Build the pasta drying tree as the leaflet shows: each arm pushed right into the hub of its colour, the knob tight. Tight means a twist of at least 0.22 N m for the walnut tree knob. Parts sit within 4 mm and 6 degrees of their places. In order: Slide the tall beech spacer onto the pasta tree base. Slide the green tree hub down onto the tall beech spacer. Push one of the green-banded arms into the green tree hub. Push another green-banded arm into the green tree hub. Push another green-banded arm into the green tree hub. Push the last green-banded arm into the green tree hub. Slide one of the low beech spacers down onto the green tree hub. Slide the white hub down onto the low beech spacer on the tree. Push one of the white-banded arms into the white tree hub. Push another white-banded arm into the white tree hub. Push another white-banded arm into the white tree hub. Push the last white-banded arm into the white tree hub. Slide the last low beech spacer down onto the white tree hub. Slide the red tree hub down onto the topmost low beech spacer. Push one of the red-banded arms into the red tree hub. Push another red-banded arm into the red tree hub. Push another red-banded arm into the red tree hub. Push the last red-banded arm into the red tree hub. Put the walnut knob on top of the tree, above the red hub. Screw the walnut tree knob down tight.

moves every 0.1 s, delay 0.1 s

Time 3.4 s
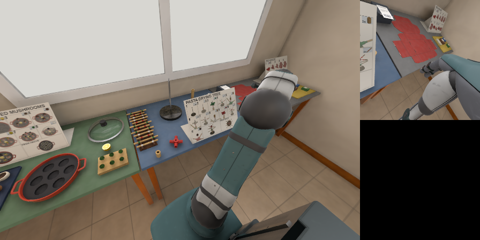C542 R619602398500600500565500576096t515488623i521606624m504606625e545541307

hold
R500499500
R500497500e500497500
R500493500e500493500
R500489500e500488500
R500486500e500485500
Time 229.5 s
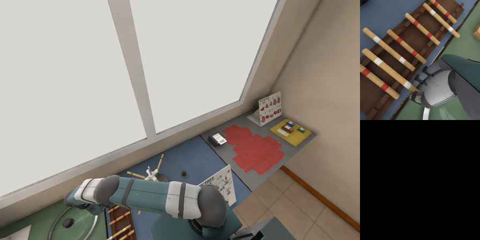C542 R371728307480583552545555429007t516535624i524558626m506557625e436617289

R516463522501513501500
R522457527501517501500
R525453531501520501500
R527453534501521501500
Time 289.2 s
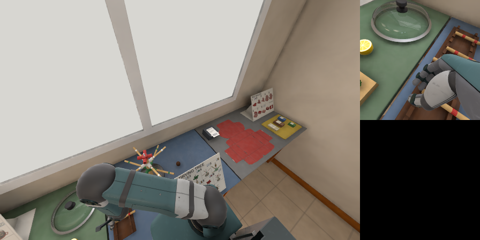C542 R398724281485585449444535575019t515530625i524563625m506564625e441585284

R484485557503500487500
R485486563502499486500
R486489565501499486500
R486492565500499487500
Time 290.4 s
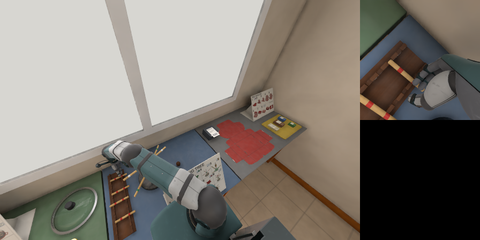C542 R386723354531578445464563569019t515530625i524563625m506564625e448620323

R499509514
R500504506
R500501502500500500500
hold
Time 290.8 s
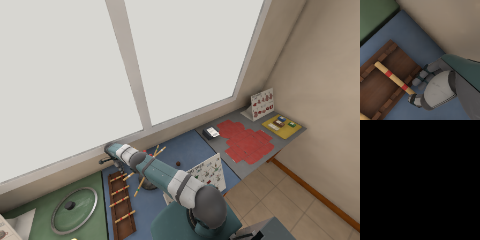C542 R386725358533576445465565568019t515530625i524563625m506564625e450632324

R499499500
R499499500
hold
hold
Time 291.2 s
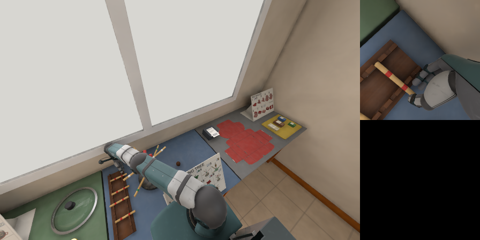C542 R386725358534576445465565568019t515530625i524563625m506564625e450633324

R502506499501500501500
R505512499502501503500
R507515498503501504500
R507516497502501504500
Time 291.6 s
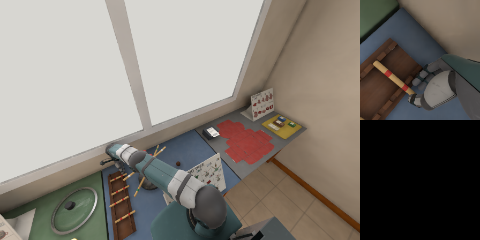C542 R387729357531578446463562569019t515530625i524563625m506564625e450627324

R506514495
R504510495501500501500
R502505497
hold
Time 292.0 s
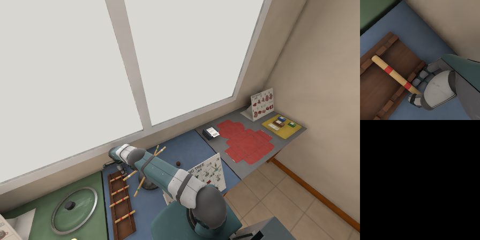C542 R388733356529580447462560570018t515530625i524561624m506564625e449625324

Ri500503501
Rt500506500i500499501m500495500
Ri500498501
Rt500506500i501498501m500495500
Rm500495500
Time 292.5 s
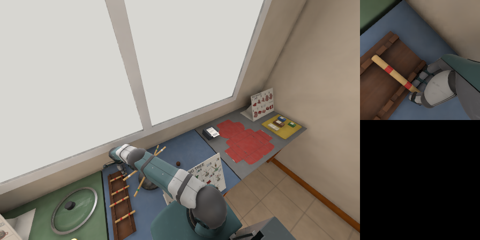C542 R389734356529580447462560570010t515534625i523558625m506559625e449625324

Rt500500499i500502501m500495500
Rt500505498i500499500m500499499
R500500499t500510497i499498499m500498498
R501495499t501513496i499496498m500497497
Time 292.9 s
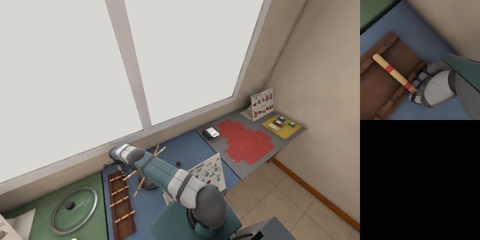C542 R389734356529580447462560570008t515535624i524558625m506558625e449625324

R501489500
R500485501i499495498m499495498
R500488500t500510497
R499493500
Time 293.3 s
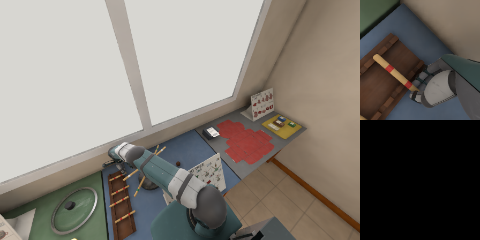C542 R389729356529580447462560570007t516536624i523559625m506559625e449619324

hold
R500499500
hold
hold
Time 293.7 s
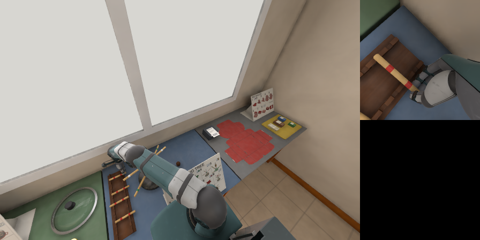C542 R389728355529580447462560570007t515536624i523559625m506559625e449619324

R496487501501495501500
R492473502502488502500
R490457503503480504500
R492447504504474504500
